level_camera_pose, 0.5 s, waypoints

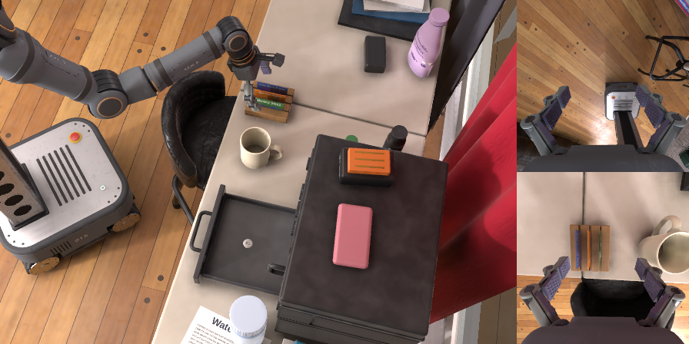R 43 1384 882, 34 94 -8, -24 0 -97, 106. L -246 1369 1404, 0 100 0, 52 0 -85, 106. Camera 1499, 2 91 42, 100 -2 0
R511846471534594492476500403106 L438842601500600500552500415106

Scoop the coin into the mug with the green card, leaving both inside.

R510847473535593492476500403106 L439842601500600500552500415106
